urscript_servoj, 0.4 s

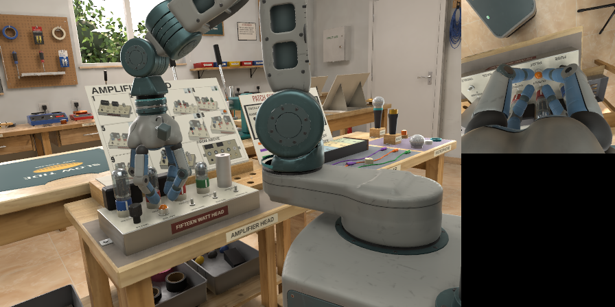R joints 4 -26 -6 132 0 54 9, 468 86 94, 0 0 -100, 97 23 0, 29, tips 0 -24 157, 25 0 157, 0 24 157, -24 0 157. Torso joints 557. Base. Camera -31 525 306, 57 -79 -22, -82 -58 -7
servoj([0.0726, -0.4602, -0.1044, 2.2986, 0.0028, 0.9482, 0.1553])
rq_move(209)
set_thumb([0.000, -0.024, 0.157])
set_index([0.025, 0.000, 0.157])
set_middle([0.000, 0.024, 0.157])
set_ring([-0.024, 0.000, 0.157])
set_torso([0.557])
set_base([0.000, 0.000, 0.0000])

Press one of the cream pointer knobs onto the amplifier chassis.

servoj([0.1090, -0.4183, -0.2661, 2.1686, -0.0005, 1.2434, 0.2031])
rq_move(208)
set_index([0.024, 0.000, 0.157])
set_middle([0.000, 0.025, 0.157])
set_ring([-0.025, 0.000, 0.158])
set_base([0.000, 0.000, -0.0001])
